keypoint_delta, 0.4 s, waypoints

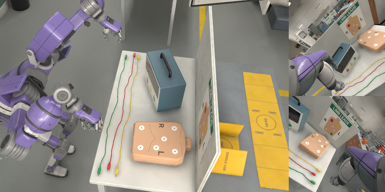R -170 1027 673, -2 99 -16, 99 0 -13, 26, tips 15 18 124, 15 75 125, 6 43 75, -10 40 66. L -113 955 1175, 2 99 15, -99 0 13, 29, tips 15 -14 125, 15 -72 126, 6 -44 75, -10 -40 66. Base. Camera 1353, 4 77 64, 100 -5 0

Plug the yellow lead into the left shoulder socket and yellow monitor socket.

R528559505504493469488493471t500506500i500493500m500500500r500500500 L531569555521494526485494530t500490499i501510498m500500499r500500500 B500500500
